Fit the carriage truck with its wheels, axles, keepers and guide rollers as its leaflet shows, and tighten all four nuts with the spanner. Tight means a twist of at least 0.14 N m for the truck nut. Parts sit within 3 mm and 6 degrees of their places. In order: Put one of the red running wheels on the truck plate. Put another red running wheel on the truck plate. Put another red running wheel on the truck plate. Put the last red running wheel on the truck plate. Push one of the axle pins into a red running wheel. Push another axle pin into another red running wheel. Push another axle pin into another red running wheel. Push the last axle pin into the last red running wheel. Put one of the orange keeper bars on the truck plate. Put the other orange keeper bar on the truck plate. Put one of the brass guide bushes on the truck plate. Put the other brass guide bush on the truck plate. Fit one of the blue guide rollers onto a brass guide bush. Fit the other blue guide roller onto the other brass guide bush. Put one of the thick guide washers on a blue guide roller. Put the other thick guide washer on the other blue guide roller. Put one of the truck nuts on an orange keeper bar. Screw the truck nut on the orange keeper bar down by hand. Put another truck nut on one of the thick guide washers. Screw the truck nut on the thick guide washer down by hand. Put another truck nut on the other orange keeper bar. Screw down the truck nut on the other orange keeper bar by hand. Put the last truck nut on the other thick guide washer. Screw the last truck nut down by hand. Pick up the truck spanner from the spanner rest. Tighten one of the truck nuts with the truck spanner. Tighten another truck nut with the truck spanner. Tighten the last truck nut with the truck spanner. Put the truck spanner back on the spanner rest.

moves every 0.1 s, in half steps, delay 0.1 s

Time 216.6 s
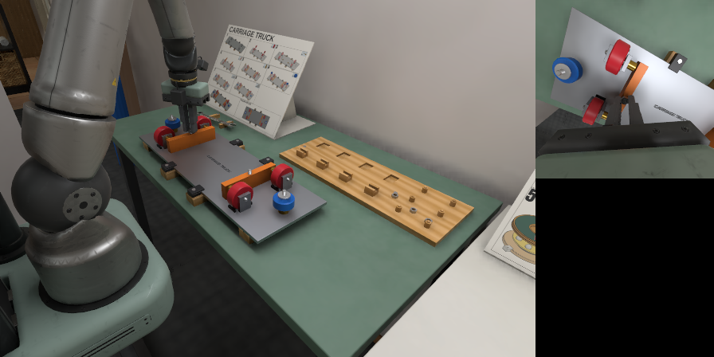C533 R451598455500600500587500450012e455484383

R501500501500608500500
R501500501500608500500
R501500501500606500500e486498503
R501500501500608500500
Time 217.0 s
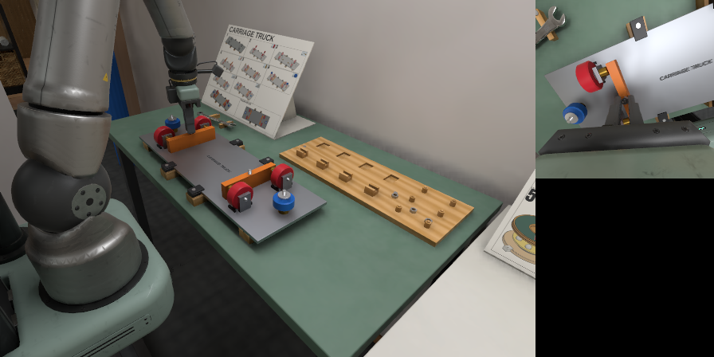C533 R451598455500600500521500402012e450483384

R503500500500608500500
R503500500500608500500
R503500500500608500500
R503500500500604500500
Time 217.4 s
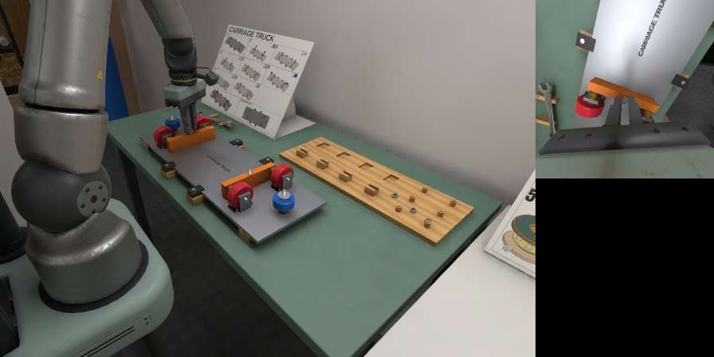C533 R451598455499600500442500419012e445483384

R503500500499586499500
R503500500499562499500
R501500499500544500500
R501500499500530500500
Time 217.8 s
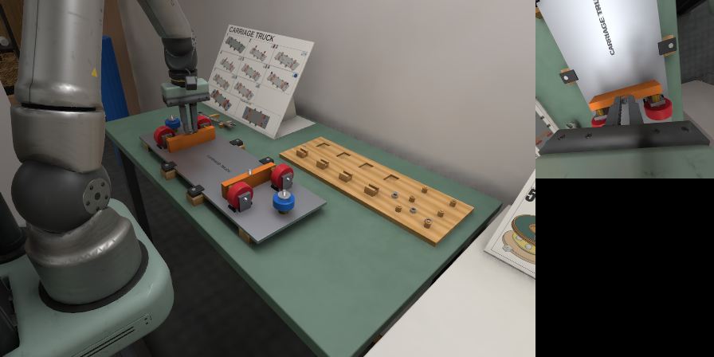C533 R451598455500600500409500459012e442483385

R501500499500514500500
hold
hold
R501500499500500500510
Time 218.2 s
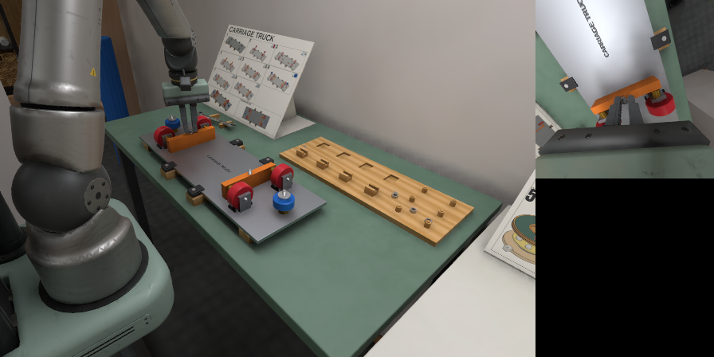C533 R451598455500600500406500466012e442483385

hold
hold
hold
R500500500499480499500
R500500500499446499500
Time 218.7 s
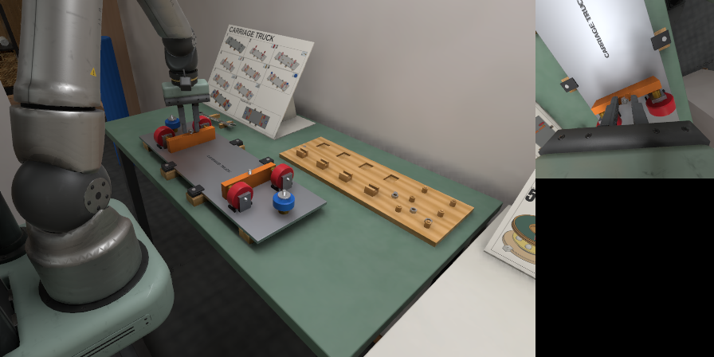C533 R452598455500600500407500464022e442483385

R500500500500418500500
R500500500501402501500
R500500500500394500500
R500502500500392500500
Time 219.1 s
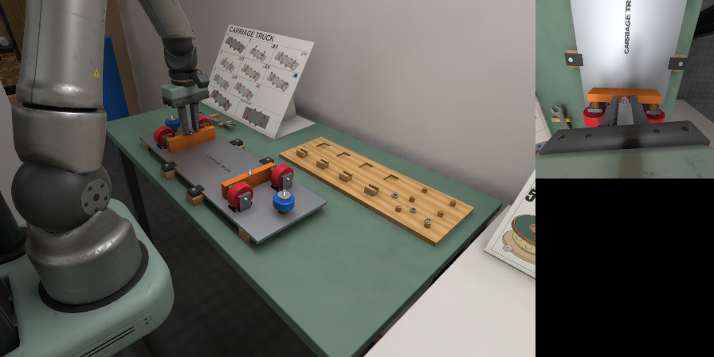C533 R452598455500600500448500415022e445483384

R500502500500392500500e528504497
R500500500500392500500
R500500500500392500500
R500500500500394500500
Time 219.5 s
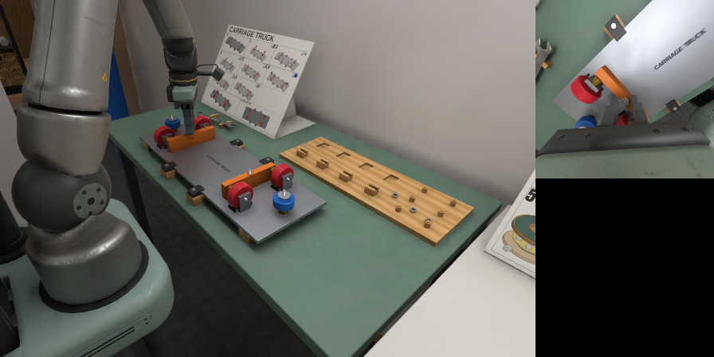C533 R452598455500600500529500404022e451484384

R500500500500392500500
R500500500500392500500
R500500500500392500500
R500500500500392500500
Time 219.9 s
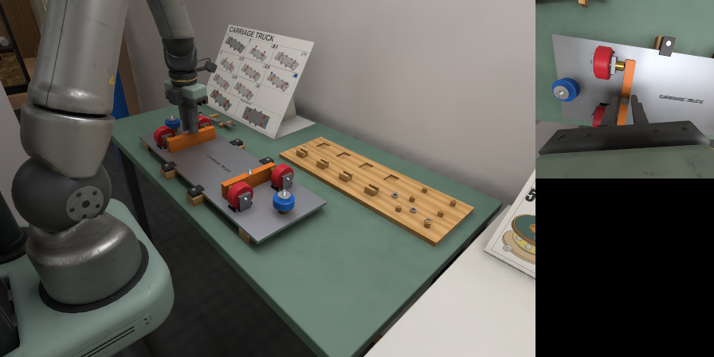C533 R452598455500600500590500457022e456485383

R500500500500392500500e535510498
R500500500500392500500
R501500501500392500500
R500500500500392500500
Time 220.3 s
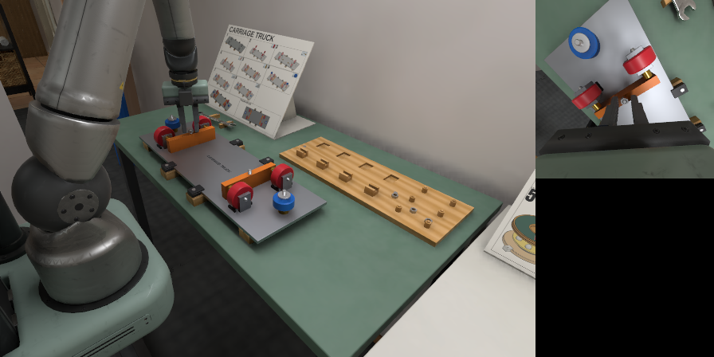C533 R452598455500600500592500538022e464487382

R500500500500392500500
R500500500500392500500
R500500500500392500500e545522497
R500502500500392500500
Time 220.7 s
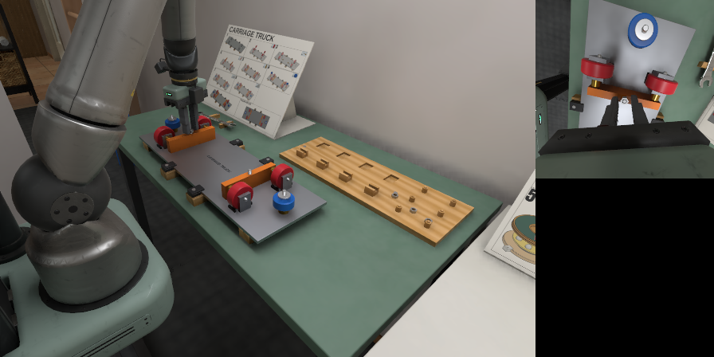C533 R451598455500600500533500594022e473491382

R500500500500392500500
R500500500500392500500
R500500500500406500500
R500502500500428500500e537524500
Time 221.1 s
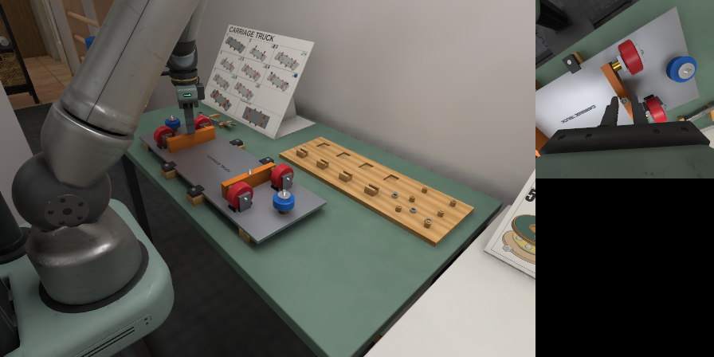C533 R452598455500600499453500588022e482496382

R500500500501448501500
R501500499501464501500
R499500499500478500500
hold
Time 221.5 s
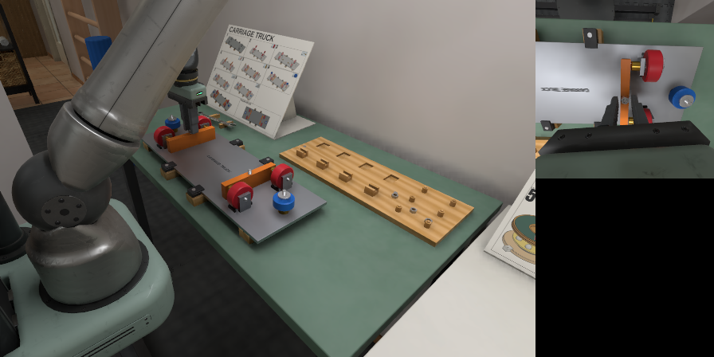C533 R452598455500600500424500565022e487499382

R501500501500498500500
R500500500500500500485
hold
hold
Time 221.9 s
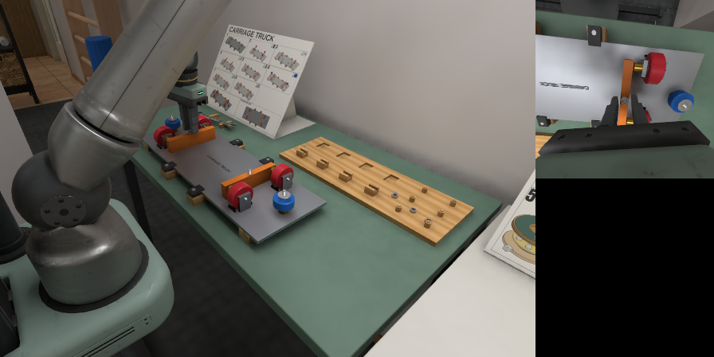C533 R451598455500600500423500564012e487500382

hold
R500500500500506500500
R500500500500534500500
R500500500500568500500
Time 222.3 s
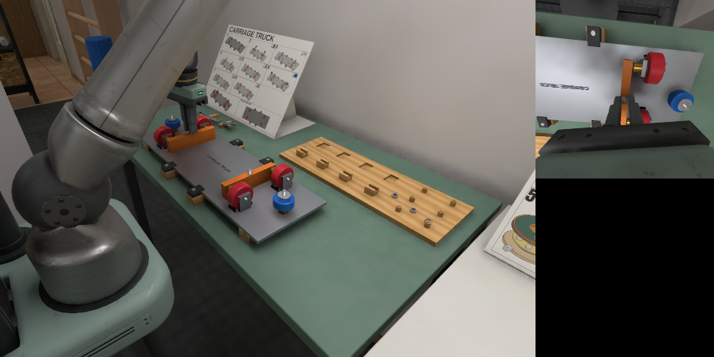C533 R451598455499600500427500568012e485498382

R500500500500590500500
R500502500500602500500
R500502500499608499500
R500502500499608499500e458478503
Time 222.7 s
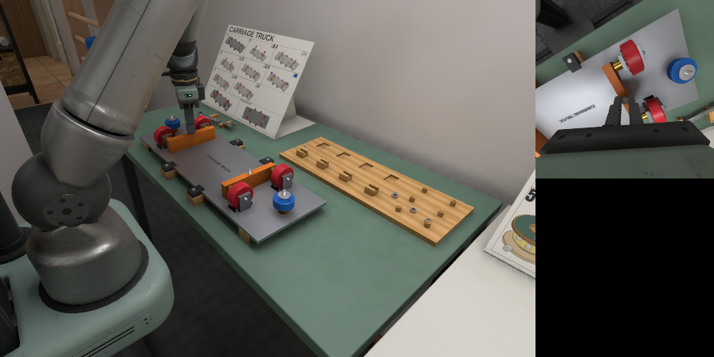C533 R452598455499600500489500599012e475492382

R500502500500608500500
R500502500500608500500
R500502500499608499500
R500502500500608500500
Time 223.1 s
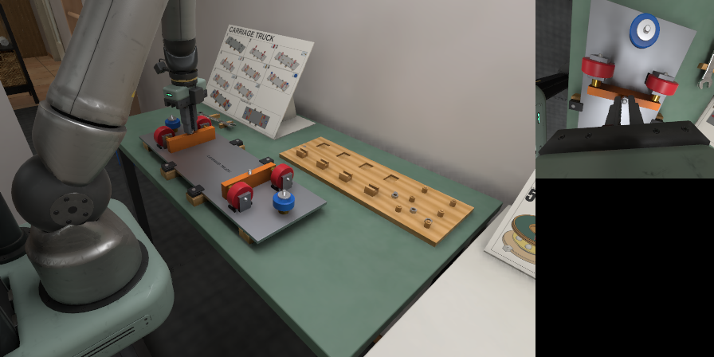C533 R451598455500600500567500574012e466488382

R500502500500608500500
R501502501500606500500
R501502501500606500500
R501502501500608500500
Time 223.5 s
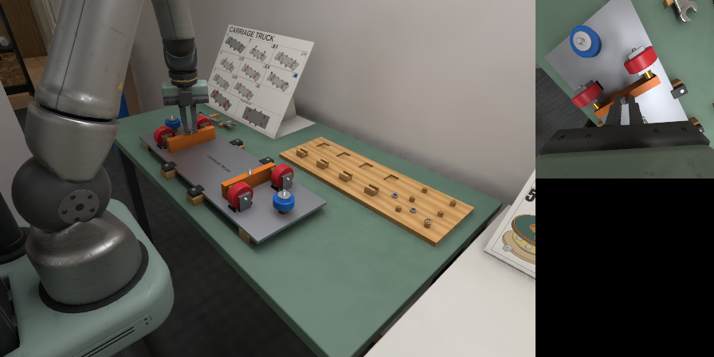C533 R451598455500600500600500500012e458485383

R501502501500608500500e479496504
R501502501500608500500
R501502501500608500500
R501502501500608500500
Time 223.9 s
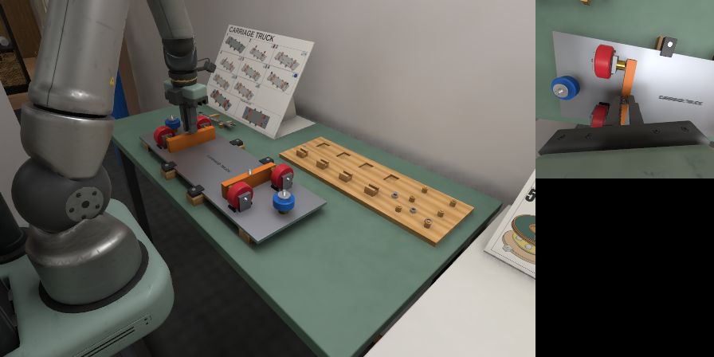C533 R451598455500600500567500426012e452484384

R501502501500608500500
R501502501500608500500
R503502500500608500500
R503502500500608500500
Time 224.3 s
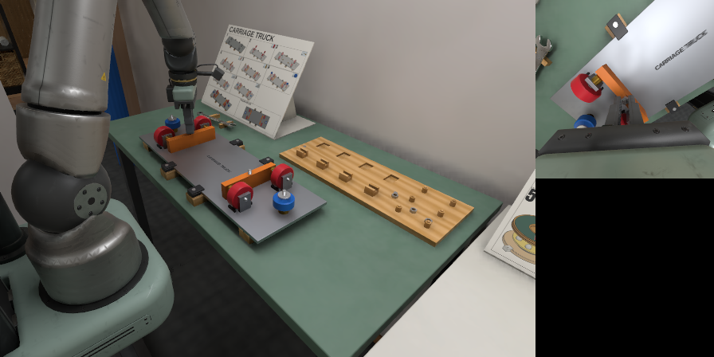C533 R451598455500600500490500401012e447483384

R503502500500608500500
R503502500499604499500
R503502500499584499500
R503502500500562500500
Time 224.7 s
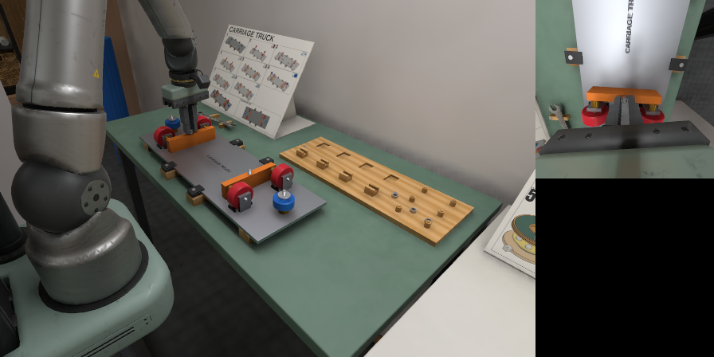C533 R451598455500600500422500438012e443483385

R501500499500544500500
R501500499499530499500
R501500499499516499500
hold
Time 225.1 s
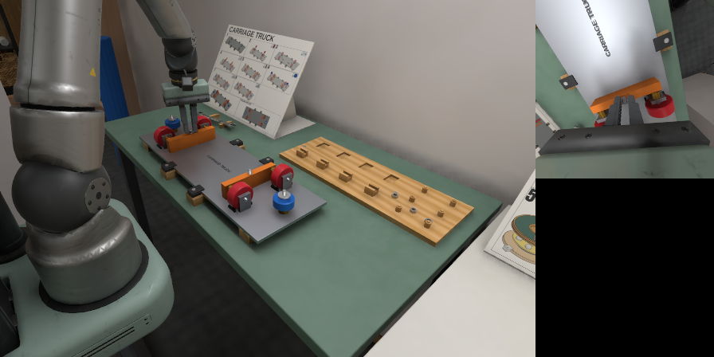C533 R451598455500600500406500465012e441483385

hold
R501500499500498500510
hold
R500500500500494500500
